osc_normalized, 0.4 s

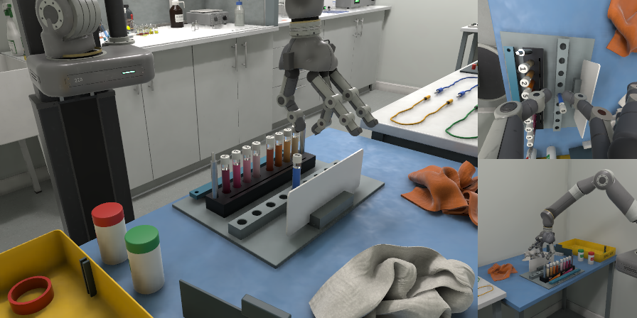R 602 309 151, 11 1 -99, 98 18 11, 19, tips 0 -23 175, 30 124 158, 0 19 177, -30 124 158. Camera 1157 -250 435, -75 51 -42, 57 82 -2

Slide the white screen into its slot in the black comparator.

[0.481, -0.213, -0.010, -0.002, 0.015, 0.001, 0.86, 0.000, 0.014, -0.005, 0.000, -0.008, 0.007, 0.000, -0.017, -0.004, 0.000, -0.008, 0.007]
